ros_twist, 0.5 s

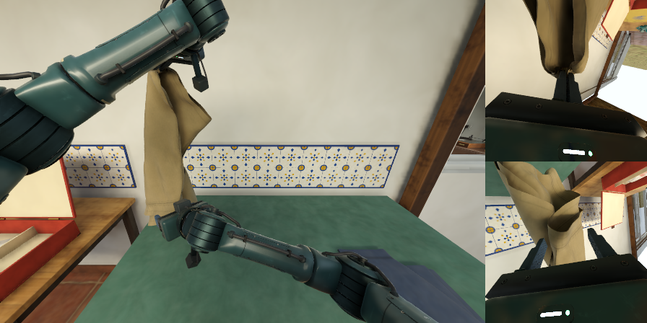R 507 197 1105, 70 62 -36, -66 75 2, 78. L 586 208 1488, 66 71 -24, -73 68 0, 3. Base. Head 0 22. Camera 122 0 1420, 93 0 -38, 0 -100 0

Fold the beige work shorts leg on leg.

right_twist: {linear: {x: 0.021, y: 0.001, z: -0.012}, angular: {x: 0.00, y: 0.00, z: 0.00}}
right_gripper: {position: 0.078}
left_twist: {linear: {x: 0.000, y: 0.000, z: 0.000}, angular: {x: 0.00, y: 0.00, z: 0.00}}
left_gripper: {position: 0.000}
cmd_vel: {linear: {x: 0.000, y: 0.000}, angular: {z: 0.000}}
head: {pan: 0.00, tilt: 0.00}
